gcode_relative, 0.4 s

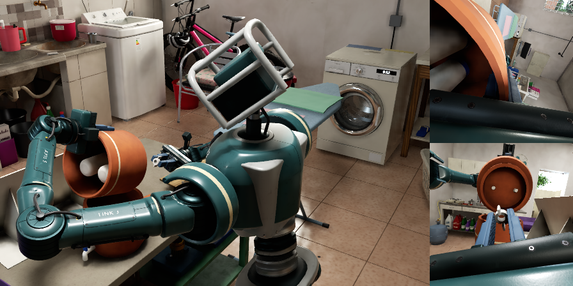R 427 -93 202, -3 95 32, 94 -8 32, 22. L 430 105 376, -2 -94 -34, 0 -34 94, 8. Base. Camera -447 901 865, 50 -76 -41, -84 -55 0

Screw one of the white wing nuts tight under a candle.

T1 G91 G1 X0.0 Y0.0 Z0.0 A0.0 B0.0 C0.0 S11.8
T2 G91 G1 X0.0 Y5.0 Z-25.0 A-3.3 B-0.2 C0.0 S0.0
